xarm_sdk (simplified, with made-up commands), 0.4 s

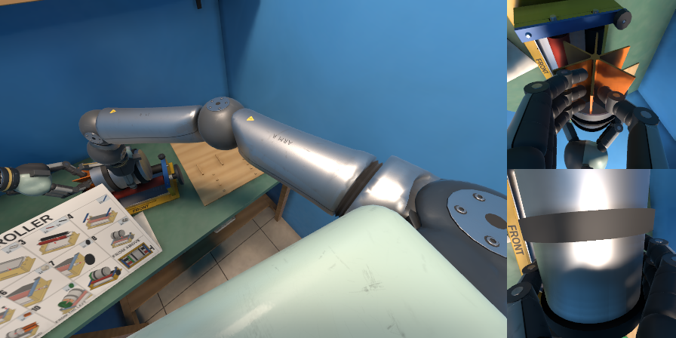R 682 198 972, 50 18 -85, 87 -5 50, 113, tips 0 -67 146, 23 64 147, 0 64 147, -23 70 147. L 671 324 1004, 32 -50 -80, 90 -9 42, 14, tips 0 17 145, 23 -14 146, 0 -14 146, -23 -15 147. Base. Head -27 54. Camera 121 -29 1518, 53 -27 -81, -45 -89 0
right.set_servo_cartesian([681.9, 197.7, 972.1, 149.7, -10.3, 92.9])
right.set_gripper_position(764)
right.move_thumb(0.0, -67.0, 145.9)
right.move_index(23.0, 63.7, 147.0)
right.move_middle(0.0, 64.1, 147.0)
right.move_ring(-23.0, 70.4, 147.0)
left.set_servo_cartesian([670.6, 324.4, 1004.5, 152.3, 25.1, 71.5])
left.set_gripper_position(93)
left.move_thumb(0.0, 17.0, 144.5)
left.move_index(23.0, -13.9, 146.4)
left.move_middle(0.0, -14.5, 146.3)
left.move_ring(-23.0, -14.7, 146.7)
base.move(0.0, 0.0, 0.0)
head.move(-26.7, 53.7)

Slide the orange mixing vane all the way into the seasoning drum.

right.set_servo_cartesian([682.2, 197.1, 971.4, 149.7, -10.7, 92.9])
right.set_gripper_position(664)
right.move_thumb(0.0, -24.7, 147.0)
right.move_index(23.0, 38.4, 149.1)
right.move_middle(0.0, 36.9, 149.9)
right.move_ring(-23.0, 60.6, 150.0)
left.set_servo_cartesian([676.2, 376.2, 1001.7, 152.3, 25.1, 71.5])
left.set_gripper_position(100)
left.move_thumb(0.0, 16.8, 145.1)
left.move_index(23.0, -14.6, 146.6)
left.move_middle(0.0, -15.2, 146.5)
left.move_ring(-23.0, -15.7, 146.9)
base.move(0.0, -0.1, 0.0)
